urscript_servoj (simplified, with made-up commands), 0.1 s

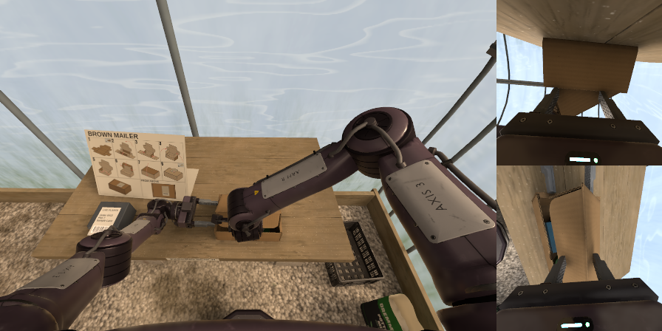R joints 89 1 -128 98 -57 -40 99, 458 2 966, 56 -1 -83, 83 -1 56, 51. L joints 39 17 -94 12 29 91 -114, 496 134 909, -2 -99 -10, 100 -2 0, 76. Torso joints 909. Base. Head 0 49. Camera 129 2 1617, 65 0 -76, 0 -100 0
right: servoj([1.5482, 0.0105, -2.2416, 1.7132, -0.9980, -0.7019, 1.7257])
right: rq_move(136)
left: servoj([0.6830, 0.2917, -1.6401, 0.2053, 0.4979, 1.5941, -1.9823])
left: rq_move(78)
set_torso([0.909])
set_base([0.000, 0.000, 0.0000])
set_head([0.0004, 0.8609])

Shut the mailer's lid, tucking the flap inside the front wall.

right: servoj([1.5262, 0.0434, -2.2180, 1.6674, -0.9670, -0.6576, 1.6351])
right: rq_move(137)
left: servoj([0.6811, 0.2867, -1.6630, 0.2011, 0.5120, 1.5678, -1.9713])
set_torso([0.907])
set_base([0.000, 0.000, 0.0005])
